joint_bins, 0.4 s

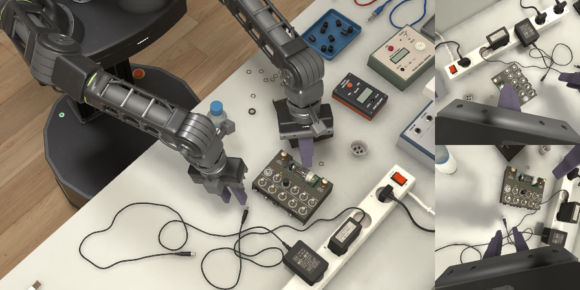R joints -1 66 36 45 -46 69 -103, 716 -11 114, 20 21 -96, 73 62 29, 27. L joints -17 62 -33 37 12 70 -31, 746 161 153, 26 -5 -97, -49 -87 -9, 0. Torso joints 548. Camera 1241 -364 1443, -43 26 -87, 55 83 -2

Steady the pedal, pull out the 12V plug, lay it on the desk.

done
